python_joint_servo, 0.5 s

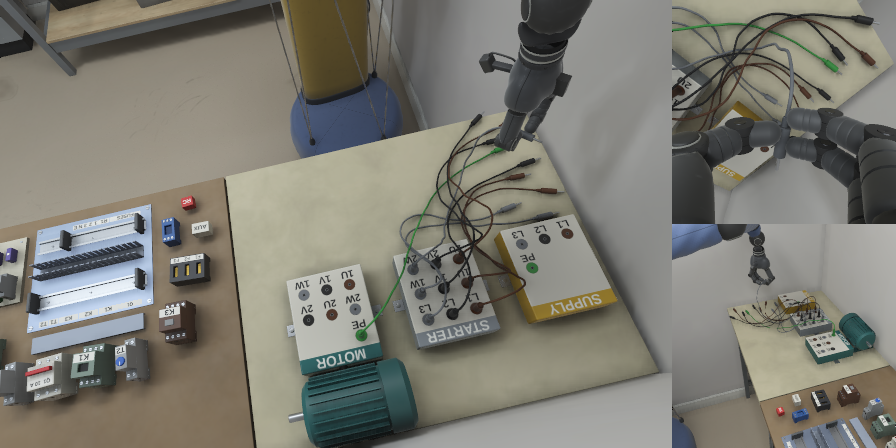R joints 104 9 -112 81 -64 13 39, 870 110 216, 9 11 -99, -58 81 4, 4, tips 0 -14 158, 15 12 160, -15 13 160. Torso joints 810. Camera 1202 -291 846, -40 4 -92, 31 95 -9
arm.servo_j([1.810, 0.153, -1.957, 1.415, -1.123, 0.225, 0.677])
arm.gripper.move(0.004)
arm.move_thumb(0.000, -0.014, 0.158)
arm.move_index(0.015, 0.012, 0.160)
arm.move_middle(-0.015, 0.013, 0.160)
torso.move(0.810)

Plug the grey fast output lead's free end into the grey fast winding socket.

arm.servo_j([1.691, 0.323, -1.766, 1.452, -1.088, -0.011, 1.549])
arm.gripper.move(0.000)
arm.move_thumb(0.000, -0.007, 0.154)
arm.move_index(0.015, 0.006, 0.157)
arm.move_middle(-0.015, 0.007, 0.157)
